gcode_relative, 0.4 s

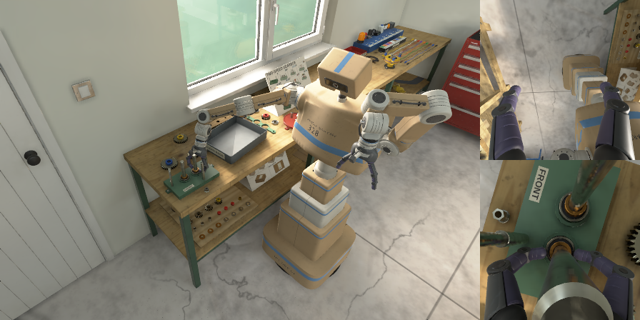R 569 -441 37, 37 9 -93, 26 -97 1, 40, tips 0 -28 130, 0 28 130. L 329 282 366, 0 0 -100, 0 -100 0, 126, tips 0 75 146, 0 -74 147. Base. Camera 1191 579 1151, -51 -55 -66, -74 68 0

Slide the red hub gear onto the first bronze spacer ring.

T1 G91 G1 X0.2 Y-0.4 Z22.0 A0.0 B0.0 C0.0 S40.6
